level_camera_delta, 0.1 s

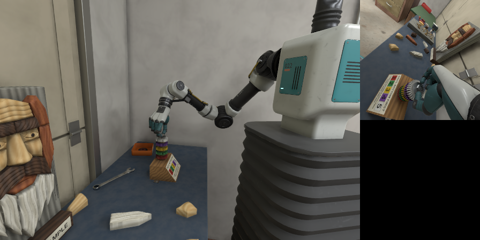R -76 257 764, -3 100 2, -30 1 -95, 12, tips 18 28 107, 18 67 108, 7 43 74, -10 40 66, -22 39 60. Base. Camera 1275, 1 23 97, 100 -4 0

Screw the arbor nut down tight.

R499499498499449503499t500499500i500500500m500500500r500500500l500500499 B500500500
